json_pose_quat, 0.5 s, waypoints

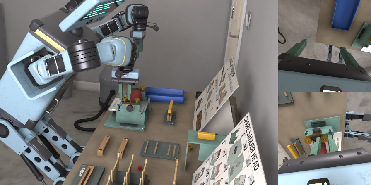R 405 -133 132, 0 2 -100, -99 -10 0, 24. L 386 281 211, 0 0 -100, 0 -100 0, 110. Base. Camera 699 -1559 752, -15 91 -38, 98 18 4
{"right": {"position": [0.405, -0.133, 0.132], "rotation": [0.006, -0.743, 0.670, 0.005], "gripper": 0.024}, "left": {"position": [0.386, 0.281, 0.211], "rotation": [0.001, 1.000, 0.000, 0.001], "gripper": 0.110}, "base": [0.000, 0.000, 0.000]}

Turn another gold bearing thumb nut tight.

{"right": {"rotation": [0.006, -0.744, 0.668, 0.005], "gripper": 0.039}}
